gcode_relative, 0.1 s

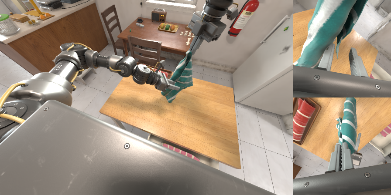R 559 -9 1269, 0 11 -99, -64 -76 -8, 2. L 499 3 1093, 34 -84 -42, -86 -46 22, 31. Base. Camera 115 26 1520, 50 20 -84, 37 -93 0

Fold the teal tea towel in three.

T1 G91 G1 X0.0 Y0.0 Z0.0 A0.0 B0.0 C0.0 S0.0
T2 G91 G1 X0.5 Y-0.4 Z-0.2
